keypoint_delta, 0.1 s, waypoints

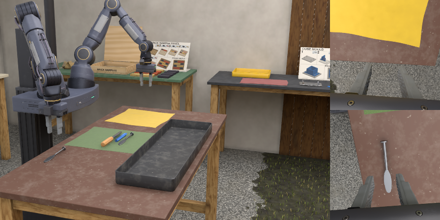R -452 511 1610, 1 100 0, 95 -1 -31, 37. L -108 459 2385, 0 100 0, -95 0 31, 44. Base. Camera 618, 0 25 97, 100 -1 0

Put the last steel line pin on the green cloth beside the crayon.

R500538500501499501500499501 L500500500 B500500500
